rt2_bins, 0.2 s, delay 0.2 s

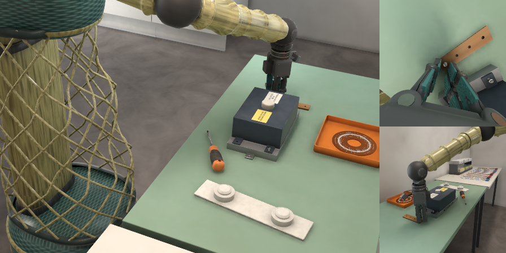R 761 159 846, 0 0 -100, 63 -78 0, 20. Camera 1088 -1362 1701, -32 78 -54, 92 40 3

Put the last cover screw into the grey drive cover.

0 128 128 128 128 128 128 255
